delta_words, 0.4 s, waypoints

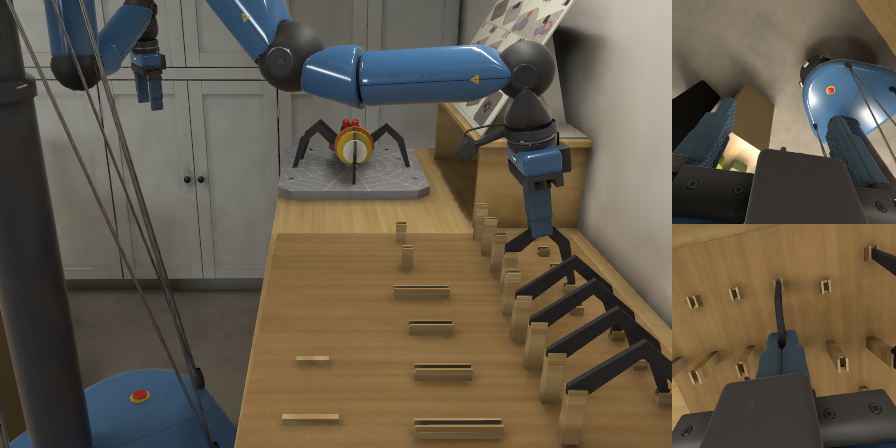R 293 355 853, 21 98 0, 1 0 -100, 5. L -469 344 1636, 0 100 1, 55 1 -84, 94. Base. Camera 470, 0 38 92, 100 -1 0

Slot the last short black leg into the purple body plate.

R left 10 up 62 away 20 tipaway 0 close 5 L right 0
